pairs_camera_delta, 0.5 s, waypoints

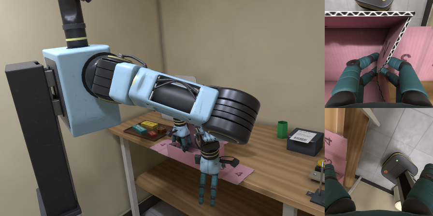R 178 269 899, 17 88 45, -37 48 -79, 112, tips 19 -93 114, 19 94 113, -19 94 113, -19 -95 113. L 100 205 1268, 10 95 30, -67 -16 72, 0, tips 17 7 129, 19 -6 130, -19 -4 130, -19 9 129. Base. Camera 1410, -10 -95 -31

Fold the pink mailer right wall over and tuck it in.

R: position x=-12 y=+87 z=+58 rotation rx=+9.4 ry=+14.7 rz=-0.4 thumb thumb_x=+0 thumb_y=-1 thumb_z=-1 middle middle_x=+0 middle_y=+0 middle_z=+0 ring ring_x=+0 ring_y=+0 ring_z=+0 | L: position x=+0 y=+14 z=+4 rotation rx=+0.1 ry=+0.0 rz=+0.1 thumb thumb_x=+2 thumb_y=-19 thumb_z=-10 index index_x=+0 index_y=+30 index_z=-21 middle middle_x=+0 middle_y=+27 middle_z=-19 ring ring_x=+0 ring_y=-26 ring_z=-16 | base forward=+0 left=+0 turn_left=+0.0
